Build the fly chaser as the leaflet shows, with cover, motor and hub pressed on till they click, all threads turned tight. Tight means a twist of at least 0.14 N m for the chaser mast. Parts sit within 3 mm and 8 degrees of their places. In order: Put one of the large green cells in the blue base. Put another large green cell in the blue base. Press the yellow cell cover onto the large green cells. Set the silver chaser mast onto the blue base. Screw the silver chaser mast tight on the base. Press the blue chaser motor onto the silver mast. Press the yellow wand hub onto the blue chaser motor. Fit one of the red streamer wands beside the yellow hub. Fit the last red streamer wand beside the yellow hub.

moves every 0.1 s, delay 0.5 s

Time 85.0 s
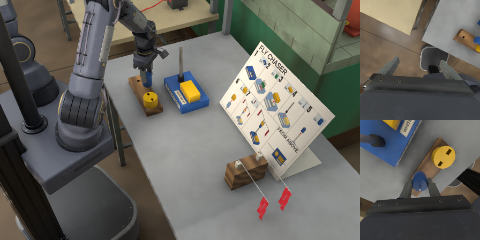C548 R477752544499600500456500410039e456635494 L410707595500600500569500427110e350626550

R530460508500496500500
R531462508500496500500
R531464508500496500500
R531466509500495499500
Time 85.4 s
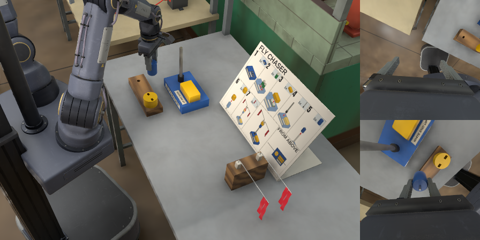C548 R484737546499600500460500408039e457632488 L410707595500600500569500427110e350626550

R530471509500495499500
R525483506500497500500
R517496504501498500500
R508500501
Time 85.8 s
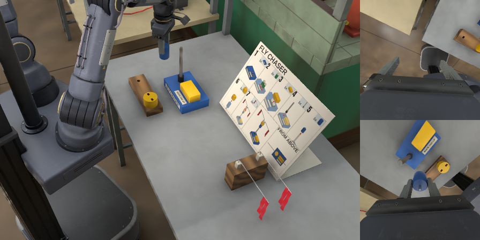C548 R498720550499600500466500406039e462633487 L410707595500600500569500427110e350626550

R502500500
R500499499500500500500
hold
hold
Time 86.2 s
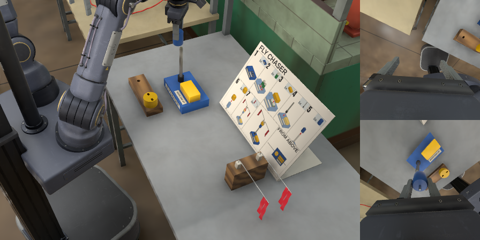C548 R510710554499600500471500404039e466637490 L410707595500600500569500427110e350626550

R499499499
hold
hold
hold
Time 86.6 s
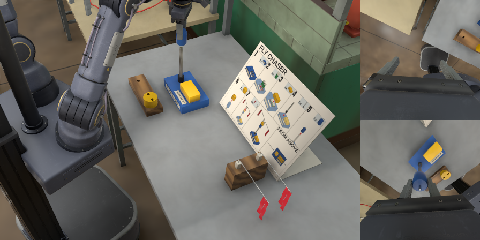C548 R511711554500600500472500404039e467638491 L410707595500600500569500427110e350626549

R499504500
R499509500
R499512500
R499511499500500499500
R499511499
R500510499
R500506499
